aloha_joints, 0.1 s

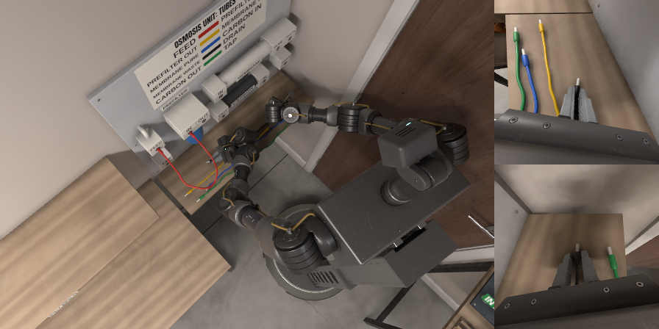R joints 43 0 -66 49 -3 -90 -64, 621 -165 876, 32 -61 -73, -89 -46 0, 19. L joints 37 12 -67 65 23 -101 -79, 570 255 876, 18 66 -73, 96 -27 0, 9. Torso joints 915. Base. Camera 84 414 2321, 25 -17 -95, -55 -83 1
[0.650, 0.206, -1.166, 1.129, 0.402, -1.763, -1.375, 0.08, 0.758, 0.004, -1.146, 0.854, -0.052, -1.579, -1.113, 0.17, 0.915, 0.000, 0.000, 0.000]

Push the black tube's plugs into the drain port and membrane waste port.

[0.648, 0.202, -1.159, 1.114, 0.399, -1.747, -1.378, 0.00, 0.763, -0.006, -1.146, 0.819, -0.052, -1.555, -1.113, 0.00, 0.914, 0.000, 0.000, 0.000]
